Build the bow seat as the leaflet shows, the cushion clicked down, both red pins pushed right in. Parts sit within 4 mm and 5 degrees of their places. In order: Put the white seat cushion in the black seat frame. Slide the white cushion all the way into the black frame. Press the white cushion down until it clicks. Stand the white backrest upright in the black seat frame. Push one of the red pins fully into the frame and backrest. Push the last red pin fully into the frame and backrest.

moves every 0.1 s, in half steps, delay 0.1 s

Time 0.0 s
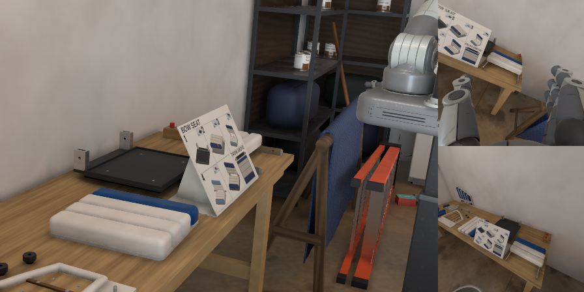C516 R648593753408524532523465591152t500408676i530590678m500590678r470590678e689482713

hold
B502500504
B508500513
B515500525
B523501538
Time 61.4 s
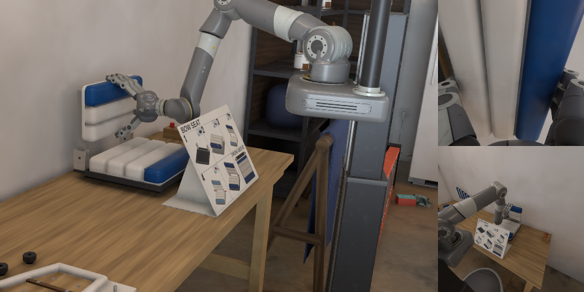C516 R414609735407507537493400503152t500389663i530595674m500596674r470595674e511512728

R502506498
Rt500544517m500487505
hold
hold
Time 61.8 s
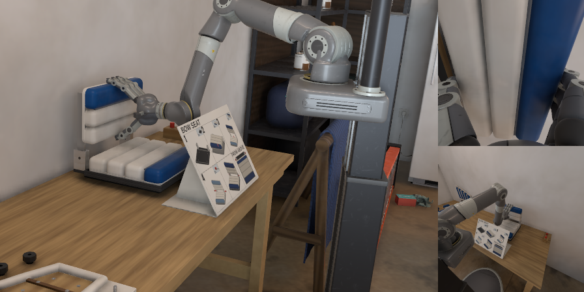C516 R414610735407507537494400503152t500390664i530597674m500597674r470597673e511513728

R500502500t500521510i500493503m500493503r500492503
Rt500499500i500499500m500499500r500499500
Rt500498498i500501499m500501499r500501499
Rt500498498i500502499m500502499r500502499
Rt500498498i500504498m500504498r500504498
Rt500494494i500513491m500513491r500512492
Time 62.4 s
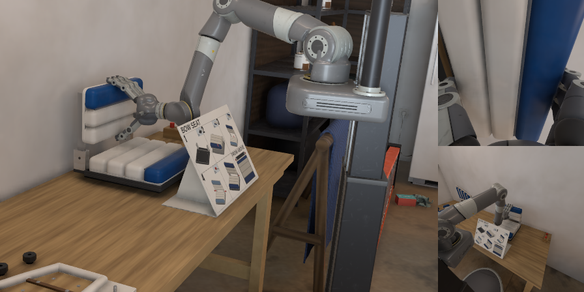C516 R414610735407506537494400502152t500386661i530599672m500599672r470599672e510514728

Rt500494494i500513491m500513491r500513492
Rt500497497m500510493r500510493
Rt500501502i500505497m500505497r500506497
Rt500503503r500503498
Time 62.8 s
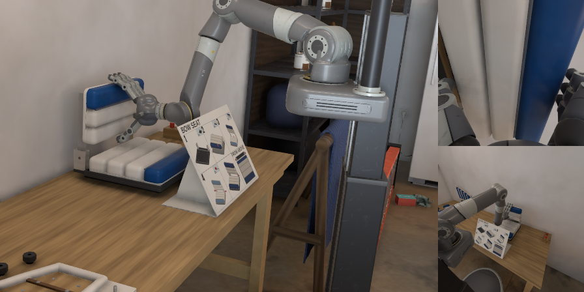C516 R414610735407506537494400502152t500381656i530612664m500612664r470612664e510514728

R502498500498500496500t500499499i500506497m500506497r500506497
R504496500495500490500r500505497
R508492498495500488500i500504498m500504498
R508490496495500486500
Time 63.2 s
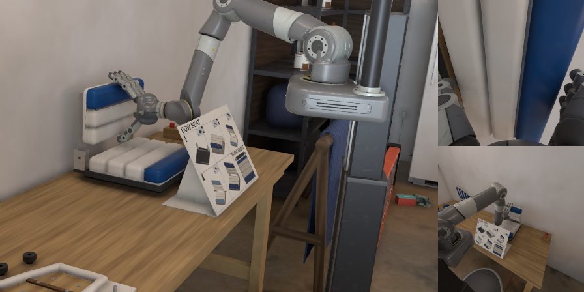C516 R415609735408511537490401504152t500381657i530618661m500618661r470618661e511509727

R510492495493500484500
R512492493493500482500
R518488491493500480500
R524482491491500478500
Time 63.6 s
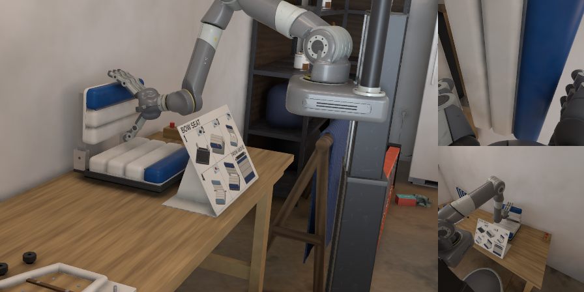C516 R417608734410524536478403508152t500381656i530619660m500619660r470618660e513498723

R531476488491500476500e531424476
R539466486491500476500e538416472
R539458486491502478500e542416466
R535456486493500482500
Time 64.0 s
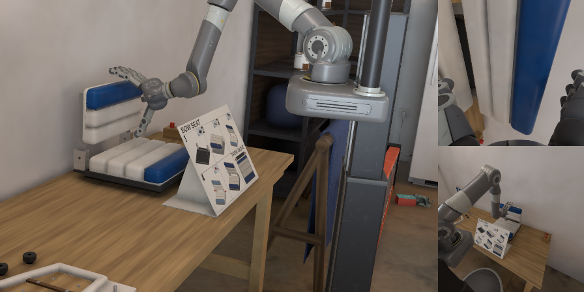C516 R425602731415541534462409515152t500381656i530619660m500619660r470618660e521480717

R525468489495500488500
R510486495498500494500
hold
R498502500
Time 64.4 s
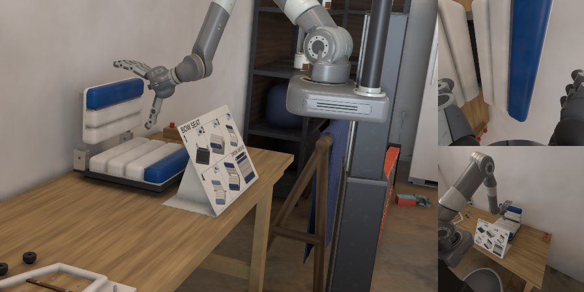C516 R429597729418548532455412518152t500381656i530619660m500619660r470618660e525474714

hold
hold
hold
R498500502
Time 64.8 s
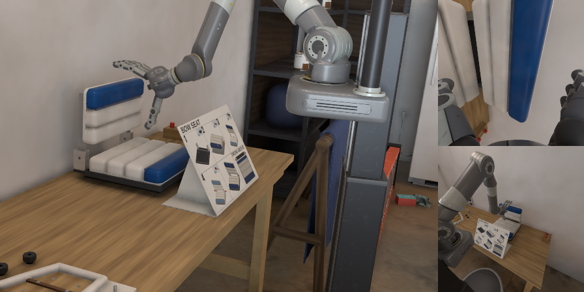C516 R429597729418548532455412518152t500381656i530619660m500619660r470618660e525474714

R498500502
hold
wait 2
Rt500503503i500501499m500496503r500501499
Rt500512510i500503498m500487509r500503499
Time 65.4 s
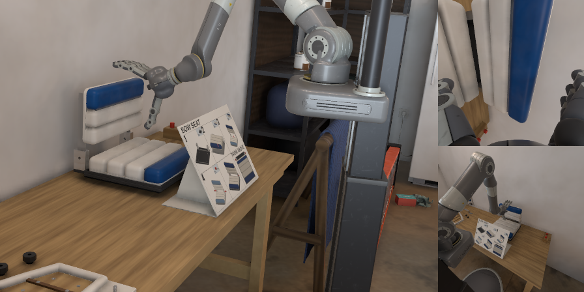C516 R429597729418548532455412518152t500381656i530619660m500619660r470618660e525474714

Rt500521516i500501500m500478514r500501501
Rt500523516i500504498m500477514r500503499
Rt500518512m500483510r500503498
Ri500503498m500491505r500503497
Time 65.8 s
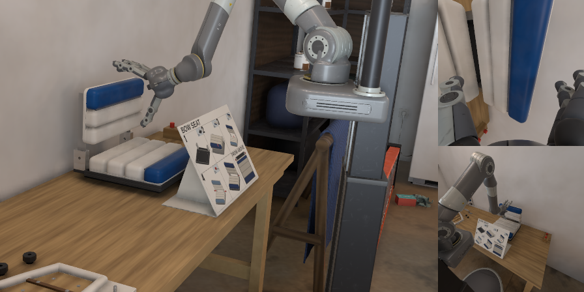C516 R429597729418548532455412518152t500400671i530623658m500596675r470622659e525474714

Rt500505503r500502498
hold
R502498504t500505500m500495500
R505486522506500496500t500512500m500488500
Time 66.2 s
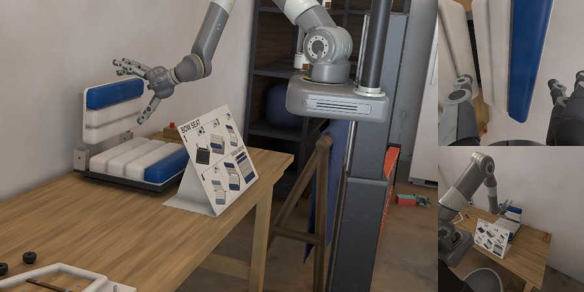C516 R429597730418548532455412518152t500407676i530625657m500590678r470624657e525474714

R511472545512502491500t500511500m500488500
R514460567515502487500t500510500m500489500
R519454583519502483500t500508500m500489500
R521452593521502481500t500507500m500489500
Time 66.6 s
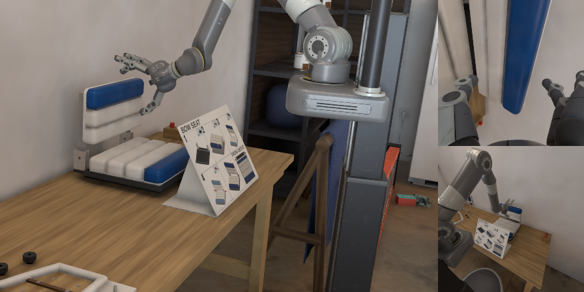C516 R431591741422550538449414510131t500421677i530625657m500575678r470624657e530467710

R521456595521500479500t500506499m500489499
R520462597521500477500t500507499m500489500
R522468599521500475500t500507499m500488500
R522476601521498475500t500508499m500487500
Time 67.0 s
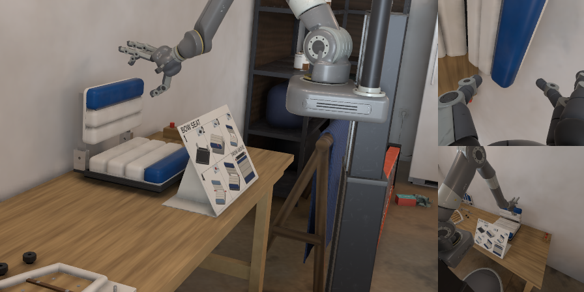C516 R436582762431556546436424497109t500429676i530625657m500561678r470624657e534462706

R522484603521496475500t500509500m500488500
R524496605519494473500t500509500m500488500
R524502605519494473500t500509500m500488500
R522510605517492473500t500510500m500488500
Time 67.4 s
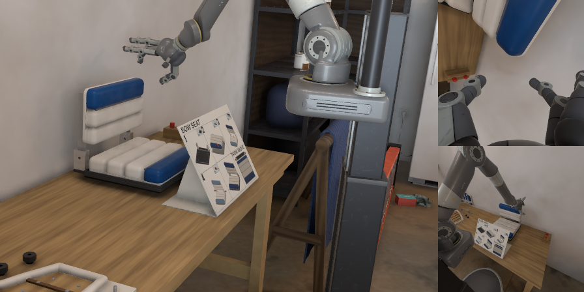C516 R441579785441562552422439483085t500438676i530625657m500546678r470624657e532464708

R522520601517490473500t500510500m500488500
R524528601517488475500t500510500m500495500
R522532599515486477500t500512500m500495500
R522536599513486479500t500512500m500496500
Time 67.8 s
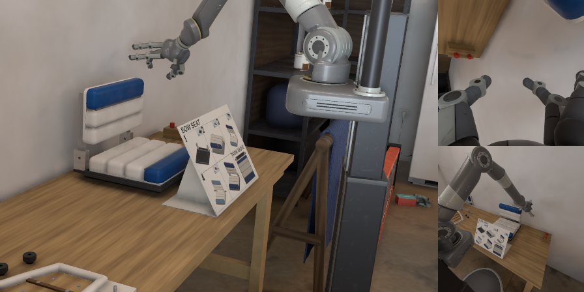C516 R446584808449566555414459470062t500449676i530625657m500535678r470624657e530473718

R521540597513486481500t500512500
R521542595513486481500t500512500
R521544595515484483500t500504499i500499501m500493498r500500501
R521544595515482485500t500513497i500495505m500477493r500496503
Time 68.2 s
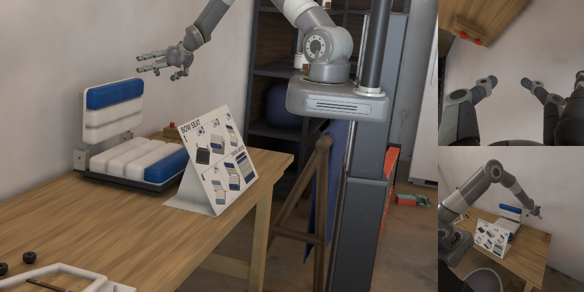C516 R451593829453568556413476457045t500463676i530625657m500531678r470624657e532485733

R523546595513482485500t500502500i500500501m500498500r500500501
R521544595513484487500t500512498i500496503m500490497r500496503
R519542589513484489500t500499501i500502498m500513503r500503498
R516534573512486491500i500504496
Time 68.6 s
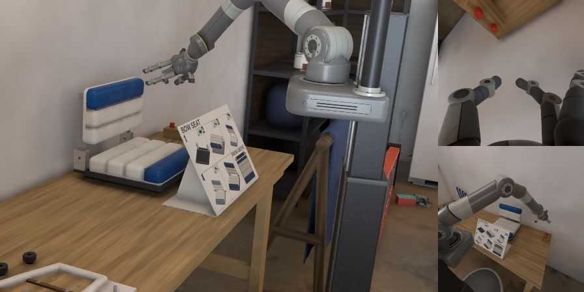C516 R455604850454568557418492444025t500471674i530620661m500519675r470622659e540503749

R515524555508490494500i500505496m500511503
R508512528506494498500i500505496
R500504508
hold
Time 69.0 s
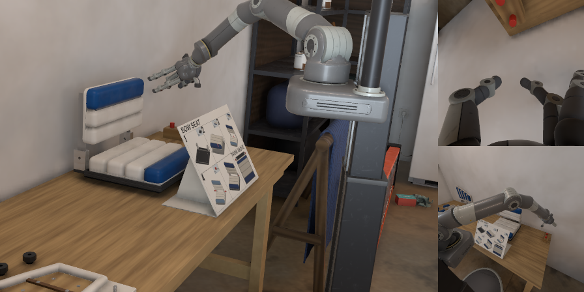C516 R458608860453567558421498438039t500468675i530624658m500530678r470625657e544512754

R500498498500500500500
hold
R500500500
R500508500
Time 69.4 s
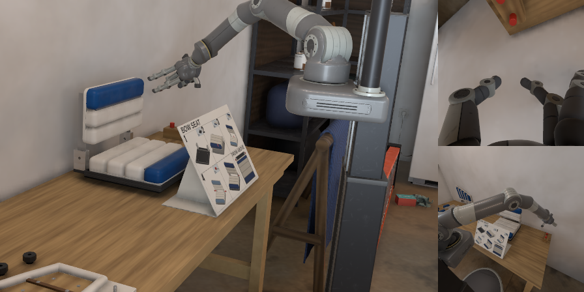C516 R458608860453567558422498438039t500468675i530623658m500530678r470625657e544511754

R500520500e496518498
R500532500e496532498
R498544498e498542500
R498544500e498544500
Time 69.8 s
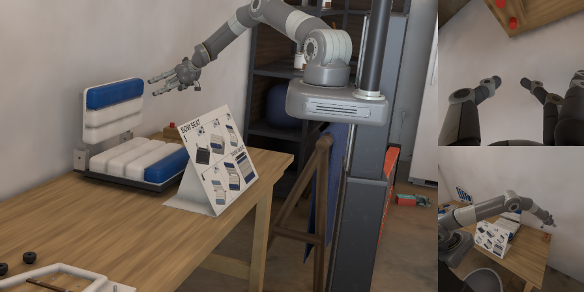C516 R458614860453567558421498438039t500468675i530623658m500530678r470625657e543518754

R500544500e498544500
R500540500e500540500
R500536498e500536500
R500536500e500536500
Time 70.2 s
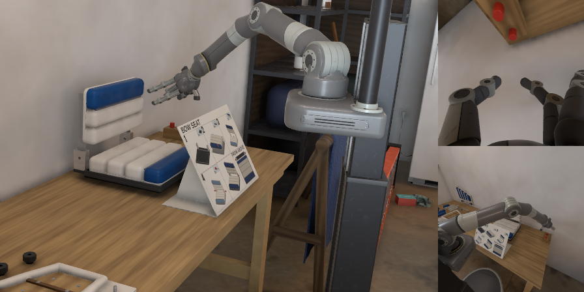C516 R458623860453567558421498438039t500468675i530623658m500530678r470625657e543525754

R500534500e500536500
R500536500e500538500
R500540498e500540500
R500540500e500542500
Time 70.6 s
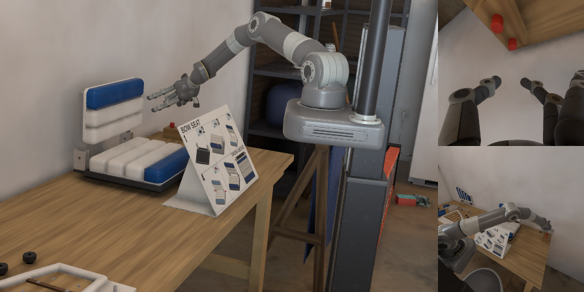C516 R458632860453567558421498438039t500468675i530623658m500530678r470625657e543536754

R500540500e500542500
R500540500e500542500
R500536500e500538500
R500526500e502530498
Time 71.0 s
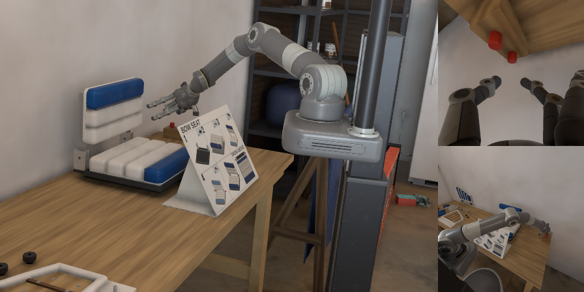C516 R458641860453567558421498438039t500468675i530623658m500530678r470625657e543545754

hold
hold
hold
hold
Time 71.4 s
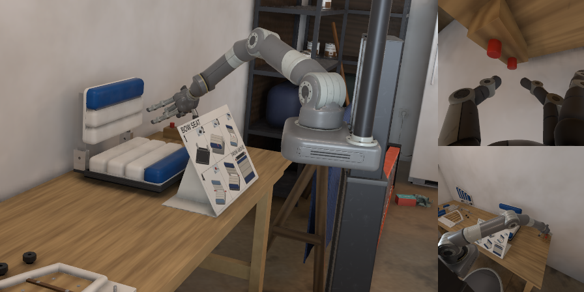C516 R458643860453567558421498438039t500468675i530623658m500530678r470625657e543546754

hold
R498514498
R498526496
R498532496498500500500
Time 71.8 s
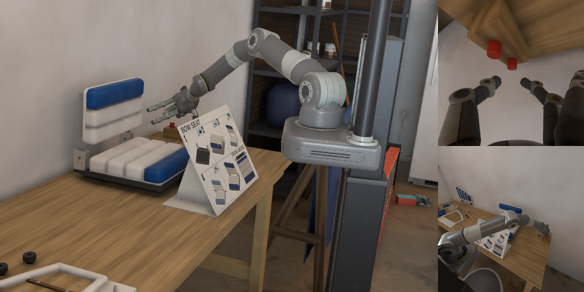C516 R458645860453567558421498438039t500468675i530623658m500530678r470625657e543548754

R500526498
R502528500
R500526500
R498516500
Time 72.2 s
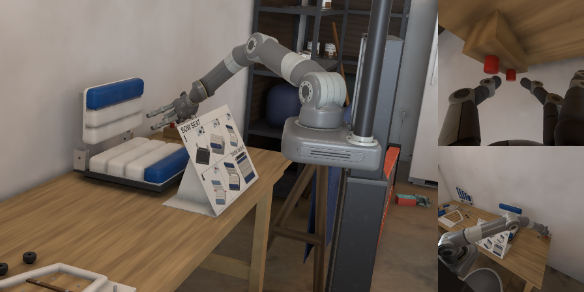C516 R458651860453567557421498438039t500468675i530623658m500530678r470625657e542551755

hold
hold
Rt500503500m500496500
Rt500511500m500488500
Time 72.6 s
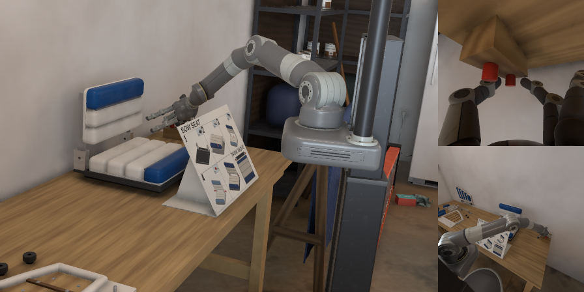C516 R457653860453567557421498438038t500468675i530623658m500530678r470625657e542553755

Rm500489500
Rt500501500i500501499m500497499r500499501
Rt500501499i500498501m500497498r500497503
Rt500503498i500495505m500493496r500493506
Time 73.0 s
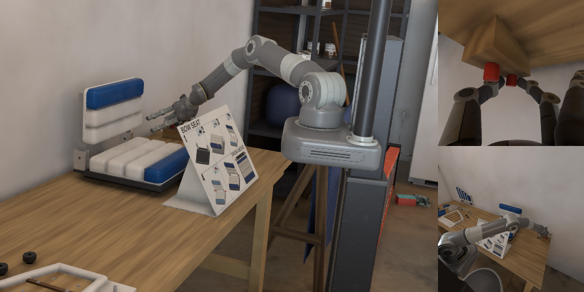C516 R458653860453567557421498438024t500474675i530622660m500521677r470624658e542553755

Rt500511497i500492506m500486495r500491508
Ri500492506r500492506
R502498500t500507499i500492506m500492498r500492506
R502486500i500492505m500491498r500493505
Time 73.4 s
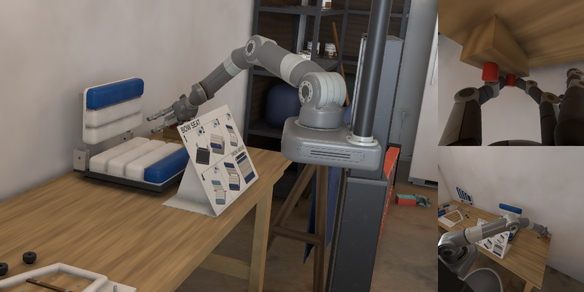C516 R458653860453567557421498438017t500478675i530613666m500518676r470613667e542553755

R500474500i500494504m500490497
R500468500t500506498i500495503m500489496
R500468500t500507498i500495503m500488496r500501499
R500466500
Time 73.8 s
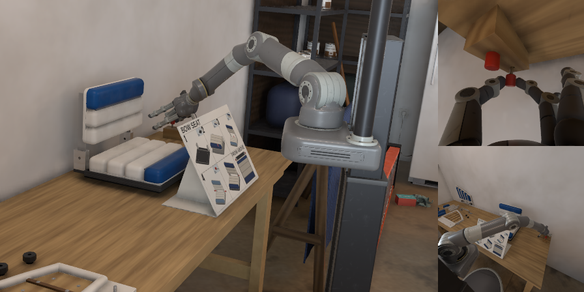C516 R458647860453567557421498438017t500478675i530605672m500518677r470606672e543550755

R500464498m500488496
R500460500t500508498i500498501
R500464500t500508497i500498501m500487495
R500478500
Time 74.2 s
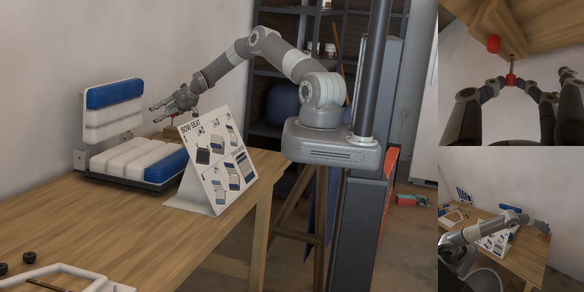C516 R458638860453567557421498438016t500478675i530601674m500517677r470603674e544543754

hold
Ri500498501
hold
R502498498t500510497i500499500m500483494r500506496
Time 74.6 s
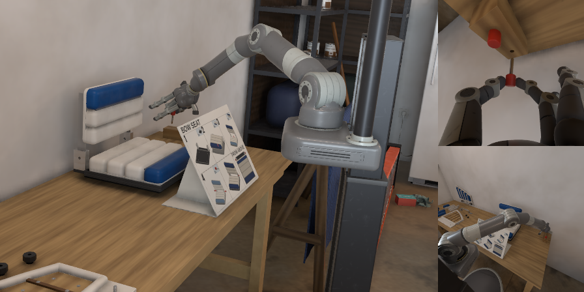C516 R458638860453567557421498438016t500478675i530600675m500517677r470603674e545543753

R507494482492500502500t500517493i500500499m500473487r500507495
R512490463482500505500t500521491i500499500m500468484r500506496
R517484445474502507500t500522491i500497501m500468484
R518484431469502510500i500496502
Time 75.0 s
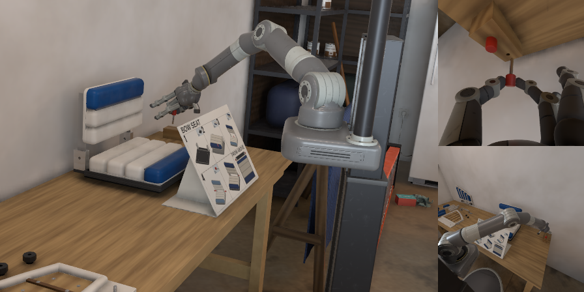C516 R460636853451572550421488440015t500479675i530598675m500517677r470604673e551537754

R514484425465500510500m500468483r500504497
R510488427465500510500
R502492428463502510500
R496494428463500510500
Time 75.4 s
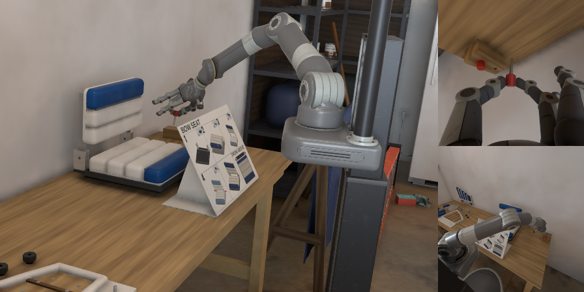C516 R462634838447578534422470445015t500479675i530595676m500517677r470603674e561533756

R492498432463500512500
R488502435463502512500
R482506437463500512500
R477510439463500512500
